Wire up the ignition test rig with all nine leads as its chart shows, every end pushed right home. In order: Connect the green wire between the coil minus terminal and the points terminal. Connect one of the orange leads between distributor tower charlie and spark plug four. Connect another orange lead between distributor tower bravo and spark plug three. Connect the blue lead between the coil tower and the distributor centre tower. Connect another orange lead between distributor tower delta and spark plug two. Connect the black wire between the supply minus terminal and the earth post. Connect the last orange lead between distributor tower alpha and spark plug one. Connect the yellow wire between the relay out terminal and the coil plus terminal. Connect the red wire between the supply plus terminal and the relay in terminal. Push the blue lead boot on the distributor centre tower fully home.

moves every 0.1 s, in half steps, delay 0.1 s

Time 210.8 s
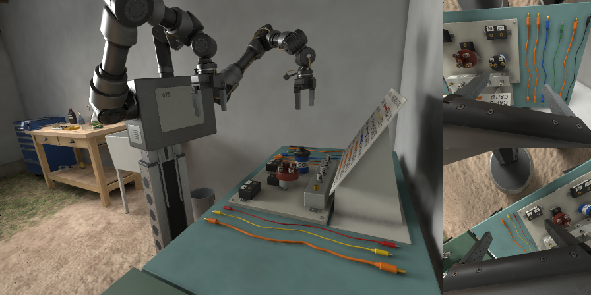C515 R489522457500600500574500567110e447443410 L594534520500600500574500567110e563448573

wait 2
L501498503
L501498507498502499500
L502496510496504498500
L502494514496506500500
L502492519496508500500
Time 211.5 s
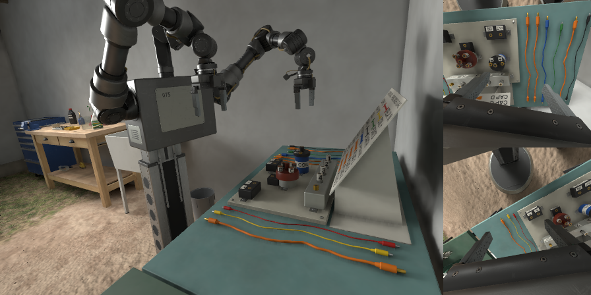C515 R489523457500600500574500567110e447443410 L594534521501600499575500566110e562448575

L503492521494510499500
L504494524492510499500e486508540
L505494528490512498500e485510544
L502494529490516498500
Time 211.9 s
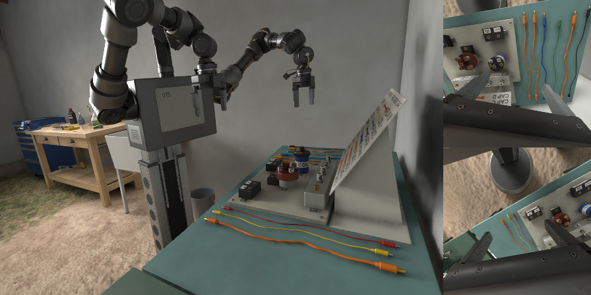C515 R489523457500600500574500567110e447443410 L595532525501600494579503561110e561450582

L501496531488518497500
L499500530488520497500
L500502529486522498500
L498504528486524498500
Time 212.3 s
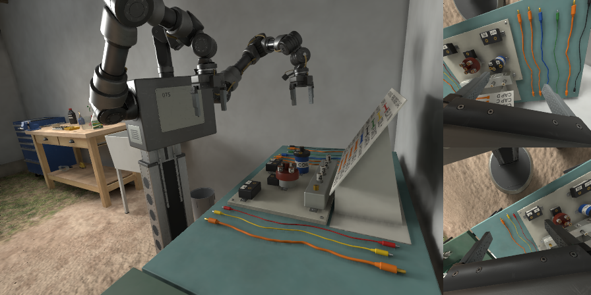C515 R489523457500600500574500567110e447443410 L595531532501599486586506550110e558454593

L496508523485528495500e485536552
L492512518483530494500
L491514511481534494500
L489518506481536494500
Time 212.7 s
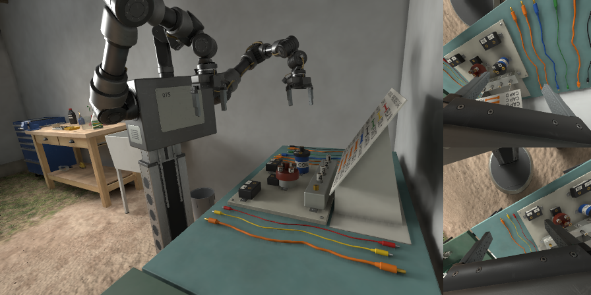C515 R489523457500600500574500567110e447443410 L594533537500597474594508532110e555462604

L488520497480540491500e501566540
L488520488478542490500e505574537
L485520480477544487500e507570527
L483518470476548485500e511570520
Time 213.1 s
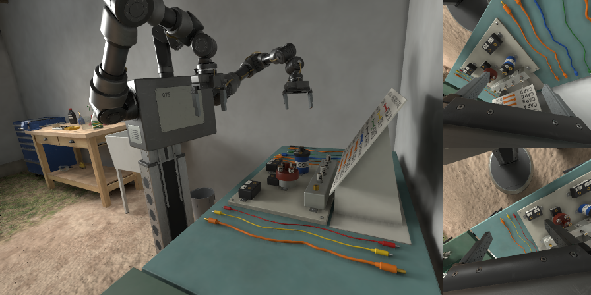C515 R489523457500600500574500567110e447443410 L592537536497592460600505503110e554475613

L481516460477552483500e519572511
L480514453476554480500e523572502
L478510446476556476500e526566492
L476504441477556474500e531564485
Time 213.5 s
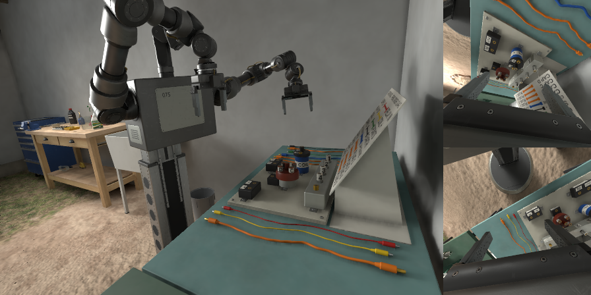C515 R489522457500600500574500567110e447443410 L588540529491584447594490468110e557490615

L474498436476558471500e534556474
L473492433477560468500e538546469
L472488430476562465500e537534462
L471482429477562463500e540526457
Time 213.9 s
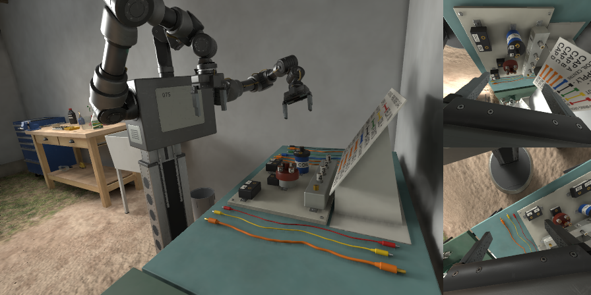C515 R489522457500600500574500567110e447443410 L584540516484578439569465437110e564502611

L470476431478560461500e539520452
Re500500500 L468472435479560460500e538508449
L468470439482560459500e535496448
L467464441481562454500e532484444
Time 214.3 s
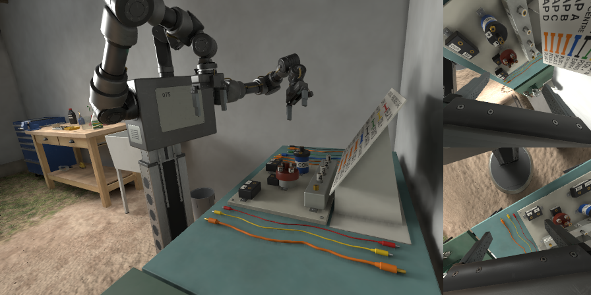C515 R489522457500600500574500567110e447443410 L578536502477574436526442423110e572506602

L466462445484560453500e531474446
L469464453486554454500e524470452
L471462458486552454500e519464454
L475462464488550455500e515460456
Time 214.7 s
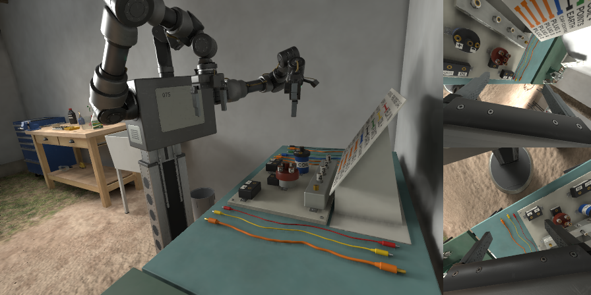C515 R489523457500600500574500567110e447443410 L571529491475575438473434430110e579501591

L477464470491548456500e513454457
L479466473493544457500e508450464
L481466478493542457500e502448468
L483468484495540458500e498448475
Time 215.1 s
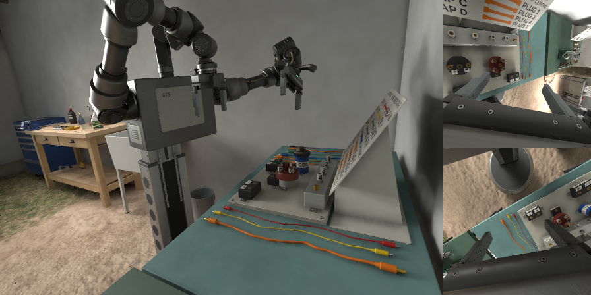C515 R489522457500600500574500567110e447443410 L567522484478578442432445451110e582492582

L486470487498536462500e496448476
L489472491499532464500e491448481
L490472493500528467500e490452484
L494474495501526470500e490456489
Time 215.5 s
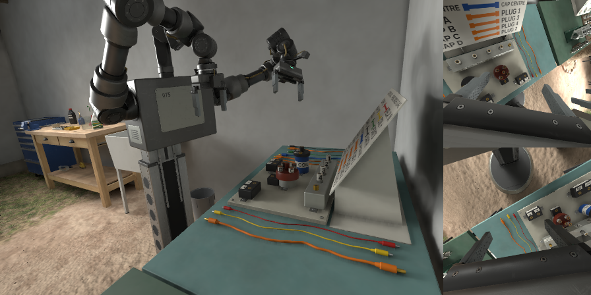C515 R489523457500600500574500567110e447443410 L564516482486582445409467474110e581481577

L495478498502524472500e489460491
L496480498501522474500e487462494
L496482500501518478500e488468497
L497484501501514483500e488474497
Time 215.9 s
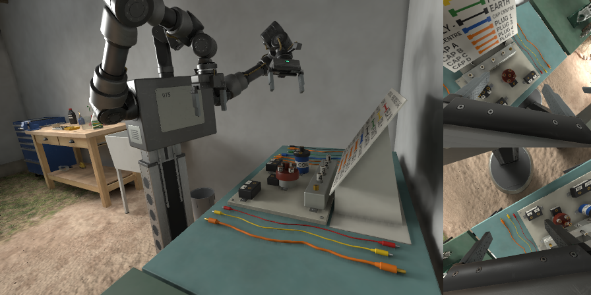C515 R489523457500600500574500567110e447443410 L563511481494585447401487490110e578473575

L500486500500510485500e490478498
L500490500501508487500e492482499
L498492499501506492500
L500496500500504496500
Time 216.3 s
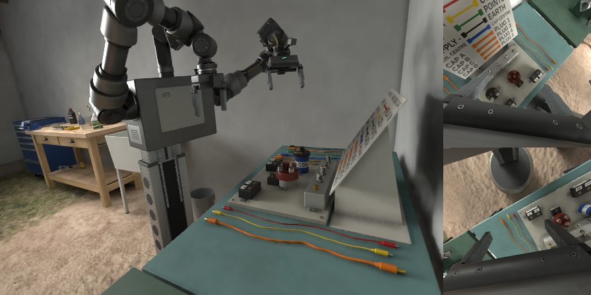C515 R489522457500600500574500567110e447443410 L562508481499585448400498499110e576468575

L500498500
hold
hold
B500500502
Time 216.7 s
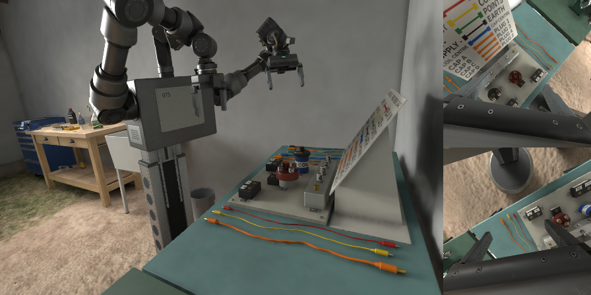C515 R489523457500600500574500567110e447443410 L562507481500585448400500500110e576467574

B500500506
B500500514
B500500522
L501500503 B500500529
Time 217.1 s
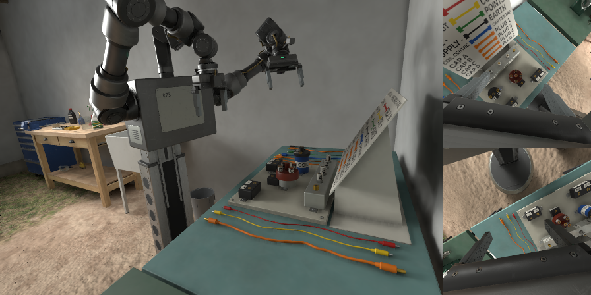C515 R490523458500600500573500568110e449443410 L563507483501585448400500498110e575467577

B500500536
L501500503 B500500543
B500500549
B500500555
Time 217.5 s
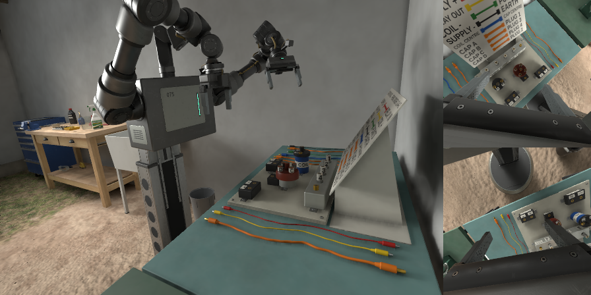C515 R496523464500600500565500576110e460443412 L566508497506585448401500488110e568467591

B500500561
B500500565
R499500502 L499500502 B500500569
B500500574
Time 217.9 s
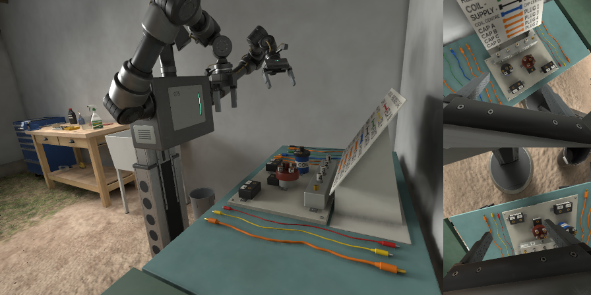C515 R504523475500600500551500586110e478443418 L567508520515585450404500471110e552468614

B500500576
L497498501 B500500580
B500500583
R499498502 B500500584
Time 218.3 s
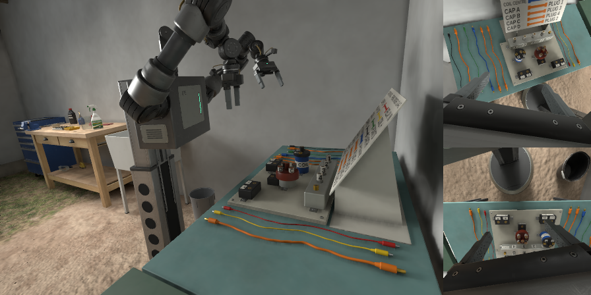C515 R511523492500600500530500595110e499443430 L562508550526585455414500450110e527468638

B500500586
B500500585
B500500584
B500500584
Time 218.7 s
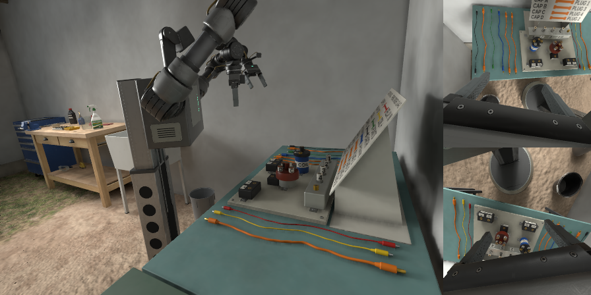C515 R515522512500600500505500600110e518443449 L549507581537585463429500430110e493468657

B500500583
B500500581
B500500578
B500500573
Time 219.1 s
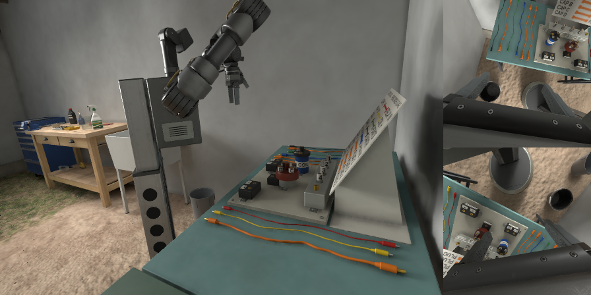C515 R513522532500600500481500598110e532443472 L530507607545585473448500414110e456468667

B500500569
B500500564
B500500559
R501500498 L501500498 B500500553
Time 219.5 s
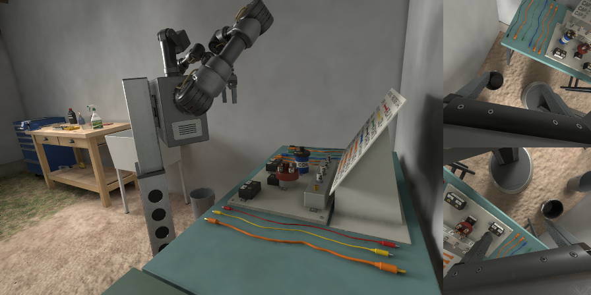C515 R508522547500600500461500592110e539443493 L508507625549585483467500405110e424468668

B500500547
B500500541
B500500536
R501500498 L503500499 B500500527
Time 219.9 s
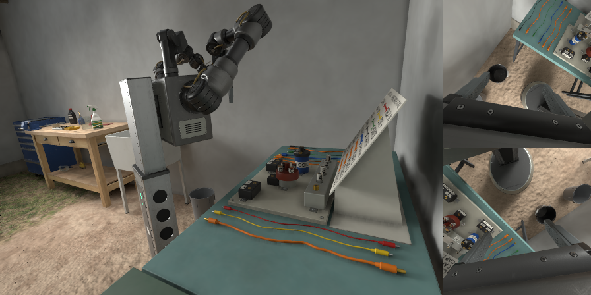C515 R502522558500600500448500585110e541443508 L492508634551585490481500402110e402468664

B500500520
B500500512
R503500497 L503498497 B500500506
hold
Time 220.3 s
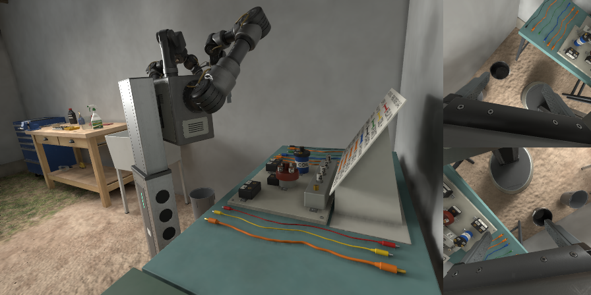C515 R500522562500600500442500582110e541443515 L484508638552585494488500401110e393468662

hold
hold
hold
hold
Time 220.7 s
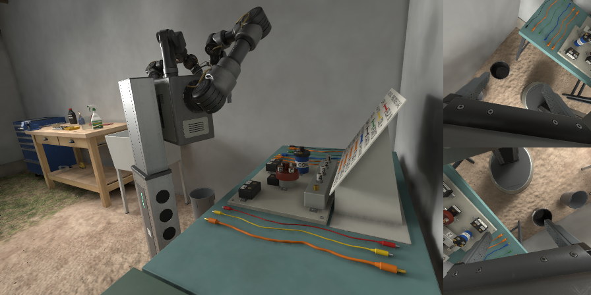C515 R500522562500600500442500581110e541443515 L484507637552585494488500401110e393467662

B505500500
B514500500
B525500500
B536500500
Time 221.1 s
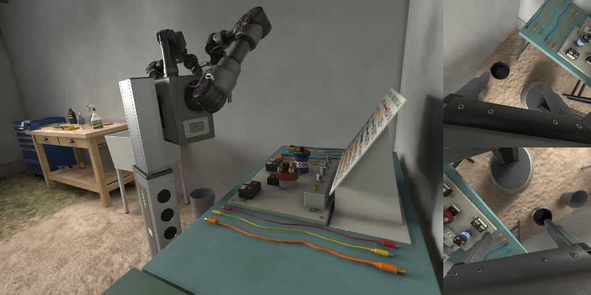C515 R501522562500600500442500581110e543443516 L485507638552585494488500401110e395467663

B545500500
B553500500
B560500500
B564500501
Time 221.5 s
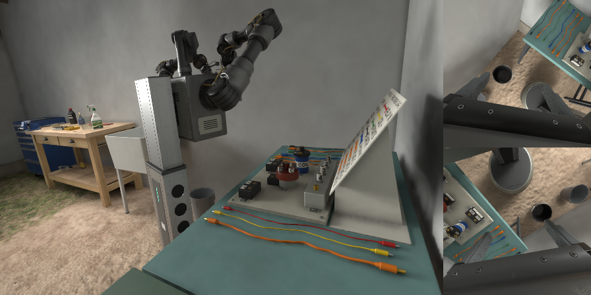C515 R516522574500600500442500581110e558443527 L501507650552585494488500401110e410467674

B568500501
B568500500
B568500500
B564500500
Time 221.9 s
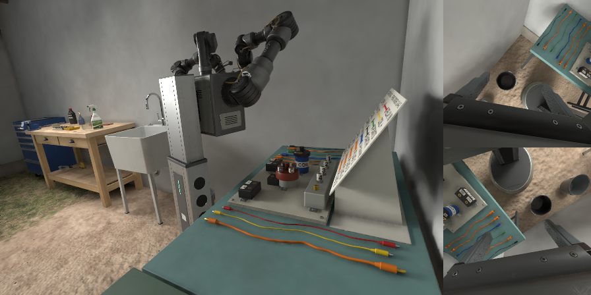C515 R540522590500600500442500581110e582443544 L524507666552585494488500401110e433467690

B559500500
B554500500
B545500501
B535500500
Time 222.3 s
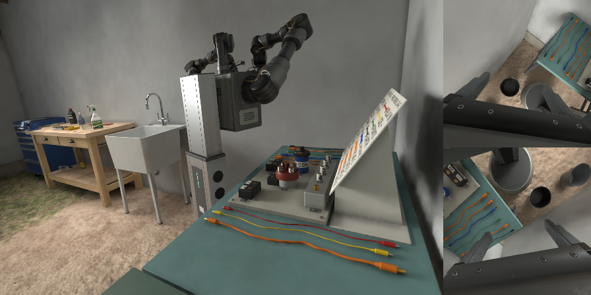C515 R561523606500600500442500581110e603443559 L546508682552585494488500401110e454467705

B526500500
B515500500
hold
hold
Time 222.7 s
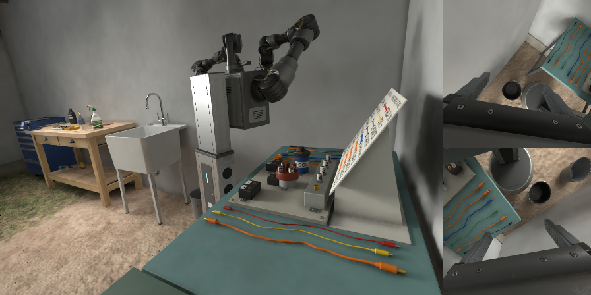C515 R571523613500600500442500581110e612443566 L555508689551586494488500401110e463467712

B500500500
B500500496
B500500488
B500500477
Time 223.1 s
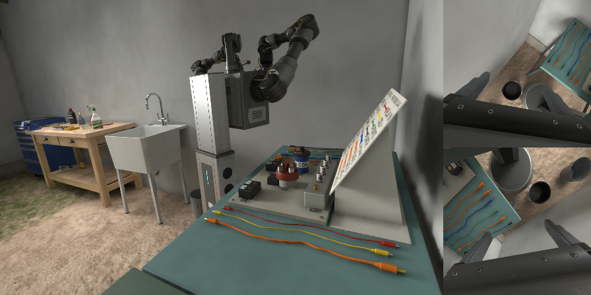C515 R570522612500600500442500581110e612443565 L555507688552585494488500401110e464467713

B500500466
L502498495 B500500456
R502500496 B500500447
B500500441
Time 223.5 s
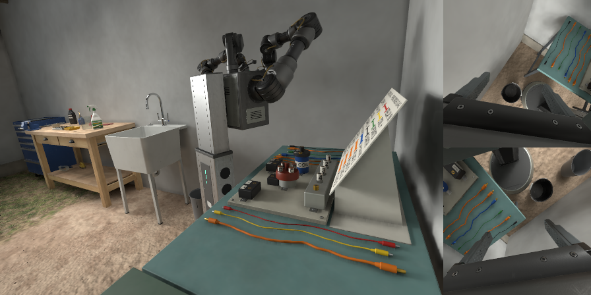C515 R575522606500600500450500587110e612443555 L566507683551585489479500402110e478467716

B500500433
B500500428
L501500498 B500500423
B500500421
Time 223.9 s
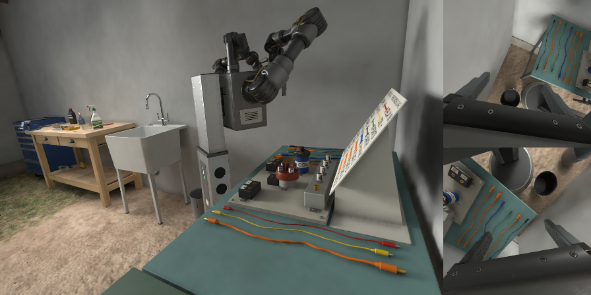C515 R581523592500600500468500595110e608443535 L588507669548585479460500408110e508467718

B500500419
R499500497 B500500419
B500500421
L498498499 B500500422
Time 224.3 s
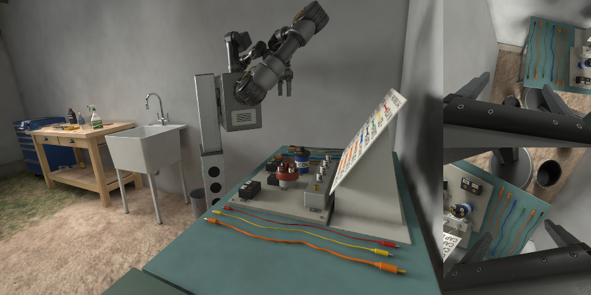C515 R585523573500600500491500600110e598443512 L611508647541585469440500420110e544467714

B500500427
B500500432
B500500439
R499498502 B500500446
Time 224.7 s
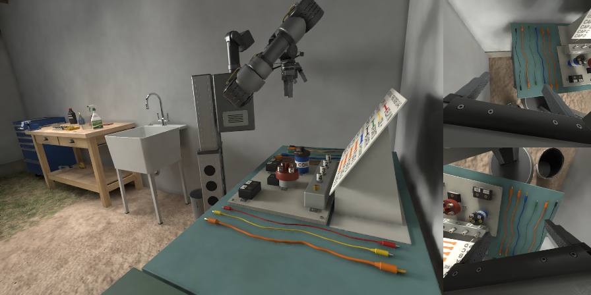C515 R585523556500600500513500599110e584443493 L626507622533585460424500435110e575467702

L499500502 B500500455
B500500464
R499500502 L498500504 B500500474
B500500485
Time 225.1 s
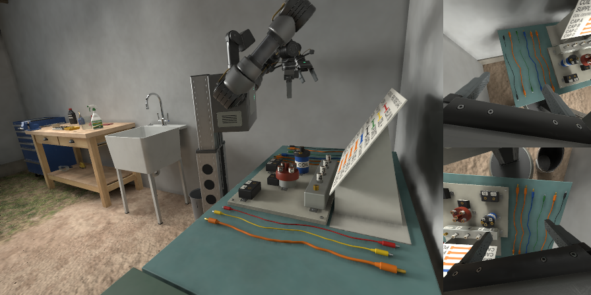C515 R583522545500600500527500596110e572443483 L632507604528585456415500447110e594467691

R500500504 L498500504
hold
hold
hold
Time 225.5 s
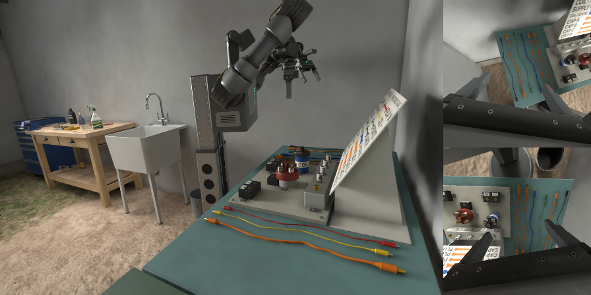C515 R582522543500600500529500596110e570443482 L633507602526585455414500449110e597467689

hold
R504500495499520497460e485484504 L504500491500498500460
R507500494497540497460 L510500487498496499460
R508498493496552494460e488486508 L513500482498496499460
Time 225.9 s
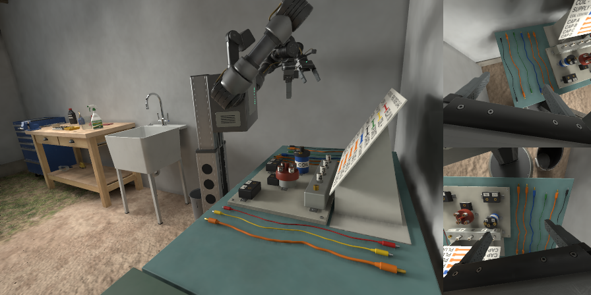C515 R583523543500600500534500594110e569442482 L633507601527585455414500449110e597467689

R509500491496556494500e495494506 L514500480498496499460
R509500489496560494460e497496507 L517500477500496500460
R510500487495560496460e489488510 L518500475501496498460
R508500486495560496462e482480516 L519498473499496497465
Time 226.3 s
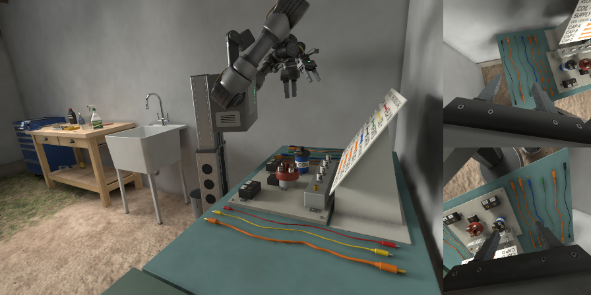C515 R584522542504600496567500574067e568440483 L636508597528585455416500446057e600466685

R506498487494560495500e486484516 L519498473498494499500
R503498488493560497500e496494514 L520500472498494499500
R504500486493560497500e493490516 L521500468498494499500
R505500485494560499500e486486516 L524500467498494499500
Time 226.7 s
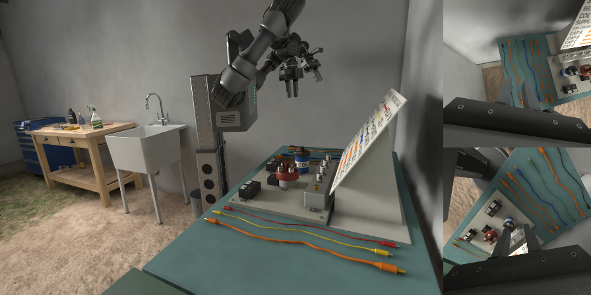C515 R586522539504599490592500539029e566437486 L640507592531584456418500443022e603463680

R502500486494560499500e491490516 L525500465498494499500
R497500488494560499500 L523502464499496497500
R496500489492560499500 L524502462497496497500
R497500492493558501500e494494517 L528504462497494497500
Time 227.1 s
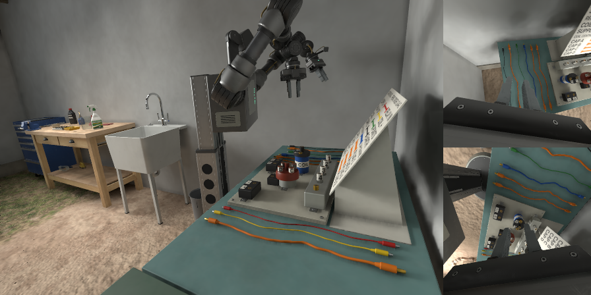C515 R586522536499599485600501496029e564436489 L645508585533584456420500440022e607461673

R496500494492560503500 L530506459498494499500
R495498498492560503500 L529510456498494499500
R494500499494560504500 L530512454498494499500
R495500502494560504500e504504506 L531516455499494497500
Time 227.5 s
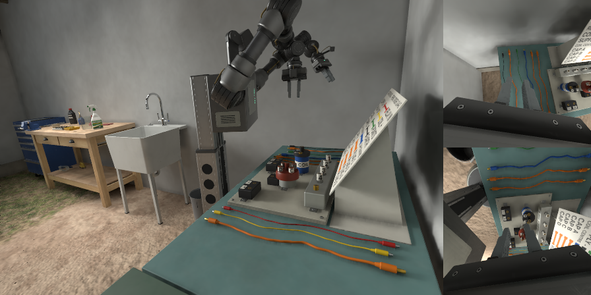C515 R585522535490598482589500455029e564436492 L651509577535583456423500437022e612460665

R493502506494560504500e499498506 L534516454499492497500
R492504512496560505500e510506502 L532520453497492497500
R493506516495560506500 L531524452496494498500
R495510520497560507500 L534530450498494499500
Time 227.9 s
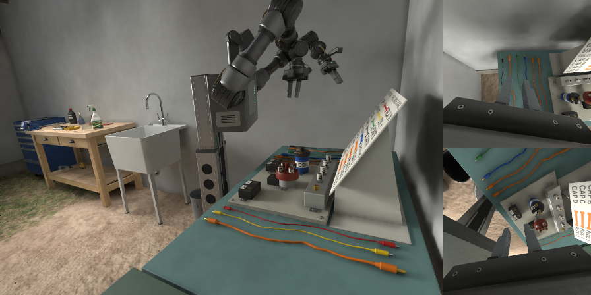C515 R584523536480597484563500422029e566437492 L658512567539582458426500433022e617460656

R499514526497560507500 L538534449499492497500
R501518531499560506500 L537536447497492497500
R500524538499560506500 L536540446497492497500
R502532545499560508500 L537548449497492497500e522520442
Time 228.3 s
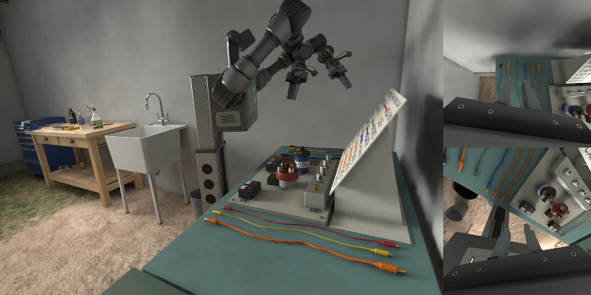C515 R584525541470595493524500403029e573444490 L666519557542581459429500429022e622463645

R505540551500560509500 L537554447497492497500
R510548560501560507500 L540562446497490497500
R517556565501560507500 L540568446496490498500
R520566571503560508500 L540576446497490497500
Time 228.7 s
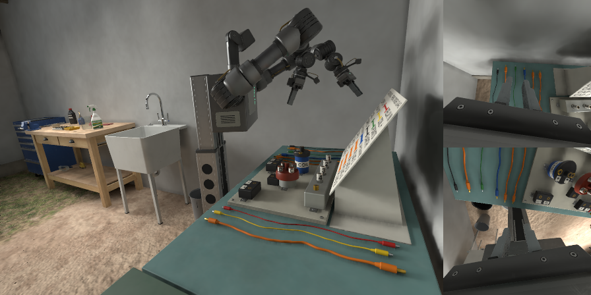C515 R585533552465593506482500402029e583457488 L674530546545580460434500425022e627468632

R522576576504558506500 L540584450497490497500
R524586581505558504500 L539594452497488497500
R526596582505554504500 L536600455497488497500
R527606576505548504500 L533608460497488497500
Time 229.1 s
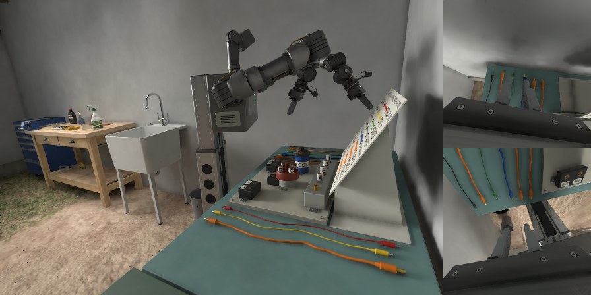C515 R589548567466591523444499417029e593476491 L682547535549578462439500420022e632480620

R526612569505542502500 L530612468497490497500e511574448
R522604554504532500500 L522602475497492497500
R516592538503524499500 L515590482500494496500
R508568521503514499500 L507566490499496497500
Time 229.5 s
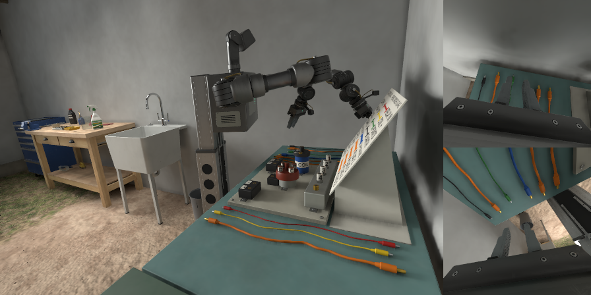C515 R594570581472589535422499438029e598497497 L688569528553577465445500416022e635495609

R504548511503508499500 L504546495
R503522503 L503520499
R500508500 L500508500
hold
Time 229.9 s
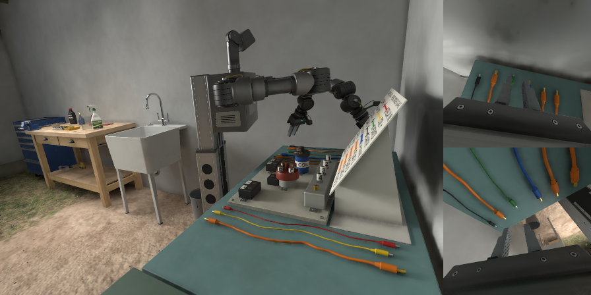C515 R595581584474589538417500444029e599505499 L690580526555576466447500415022e635503606

hold
hold
L500498500500498500500
R500500500 L500500500
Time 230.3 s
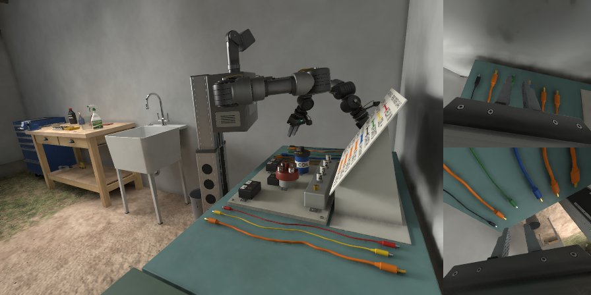C515 R595581584475589538417500444029e599505499 L690580527555576466447500415022e635503606

R500510500e501510503 L498510499e498510499
R500526500e501526503 L500526500e498524499
R500544500e501542503 L500542500e499540497
R500550500e499550502 L502550501e498546499
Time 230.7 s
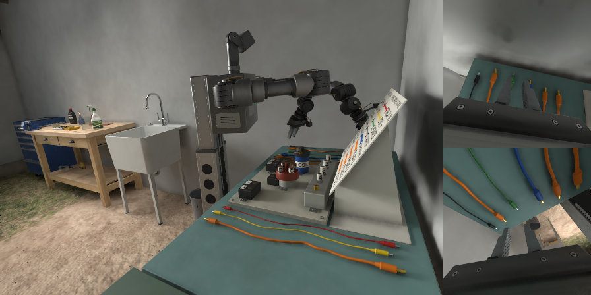C515 R595585584475589538418500443029e599508499 L690583526555576466448500415022e635505605

R500548500e499548502 L500548500e500548500
R500540500e499540502 L498538499e499542502
R500522500e500526500 L500522500e499528502
hold
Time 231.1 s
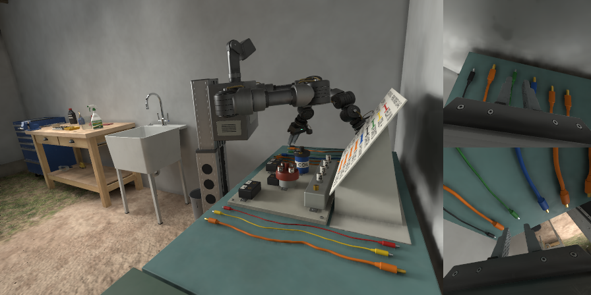C515 R596594584475589538417500443029e599517499 L690593526555576466448500415022e635514605

hold
hold
hold
hold
R500518504517500512500 L514518493498500495500
